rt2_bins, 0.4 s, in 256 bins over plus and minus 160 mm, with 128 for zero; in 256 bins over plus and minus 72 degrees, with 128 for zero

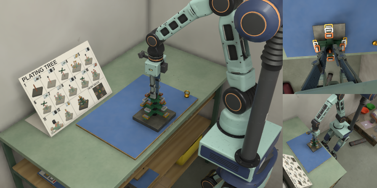R 426 -1 165, 0 0 -100, 19 -98 0, 21. Base. Camera -315 1052 1156, 48 -62 -61, -79 -61 0

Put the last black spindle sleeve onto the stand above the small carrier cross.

0 128 128 128 128 128 128 196 128 128 128
